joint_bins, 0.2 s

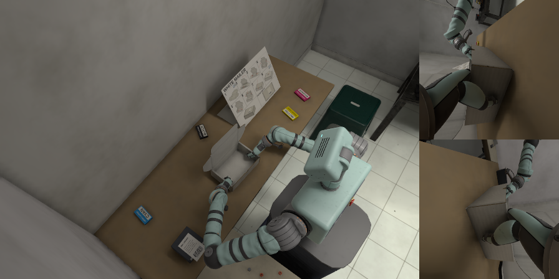R joints 12 21 -15 104 78 -72 -63, 453 -113 26, 52 15 -84, -4 99 15, 5, tips 10 37 104, 17 55 104, 3 55 104. L joints 38 55 -61 105 74 -25 -49, 455 120 26, 53 -15 -83, 6 99 -14, 4, tips 11 -31 104, 18 -48 104, 4 -48 105. Torso joints 286. Base. Camera 12 585 1542, 38 -35 -86, -74 -67 -6

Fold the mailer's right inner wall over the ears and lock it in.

129 127 127 127 126 128 129 1 128 128 128 128 128 128 128 128 128 129 129 127 127 132 130 124 0 128 128 128 128 128 128 128 128 128 128 128 128 128
